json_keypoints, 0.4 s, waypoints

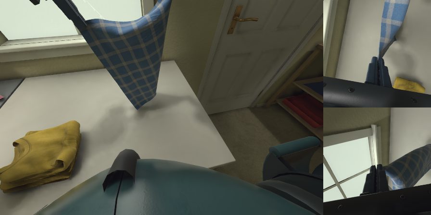R 495 -148 1201, 81 18 -55, -53 -16 -83, 2. L 493 89 1143, 33 -24 -91, -94 -4 -33, 2. Base. Head -14 49. Camera 105 -19 1229, 64 -16 -75, -24 -97 0
{"right": {"points": [397.2, -170.0, 1267.5, 500.7, -146.8, 1210.4, 489.0, -150.2, 1192.0]}, "left": {"points": [453.2, 117.9, 1252.1, 482.7, 88.4, 1139.1, 503.2, 89.2, 1146.3]}, "base": [0.0, 0.0, 0.000], "head": [-0.239, 0.847]}

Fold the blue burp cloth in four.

{"right": {"points": [388.7, -171.1, 1254.5, 494.4, -150.2, 1200.8, 483.5, -148.1, 1183.8]}, "left": {"points": [437.8, 120.5, 1279.7, 482.5, 100.1, 1169.8, 500.4, 100.8, 1178.8]}, "base": [0.0, 0.1, 0.000], "head": [-0.241, 0.847]}
